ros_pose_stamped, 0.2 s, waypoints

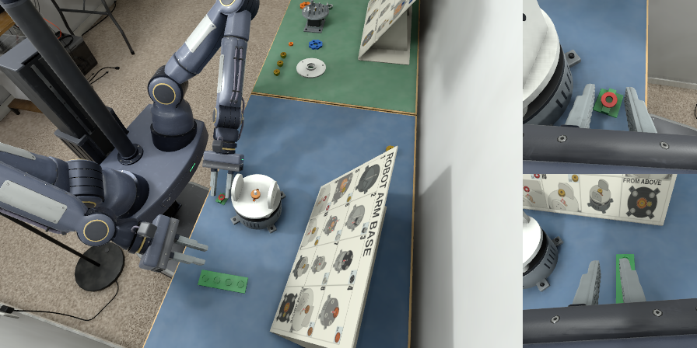R 445 -218 137, 74 27 -62, 34 -94 0, 22. L 355 -16 32, 19 -75 -64, -97 -25 0, 34. Base. Camera 728 -330 813, -31 45 -84, 89 45 -9
right_pose: {position: {x: 0.4455, y: -0.2182, z: 0.1374}, orientation: {x: -0.885, y: -0.157, z: -0.431, w: 0.078}}
right_gripper: {position: 0.0217}
left_pose: {position: {x: 0.3552, y: -0.0159, z: 0.0316}, orientation: {x: 0.715, y: -0.555, z: 0.336, w: 0.261}}
left_gripper: {position: 0.0342}
base: {forward: 0.0000, left: 0.0000, turn_left: 0.000}

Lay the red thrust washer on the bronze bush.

right_pose: {position: {x: 0.4454, y: -0.2182, z: 0.1373}, orientation: {x: -0.885, y: -0.157, z: -0.431, w: 0.078}}
left_pose: {position: {x: 0.3554, y: -0.0173, z: 0.0260}, orientation: {x: 0.716, y: -0.555, z: 0.336, w: 0.260}}
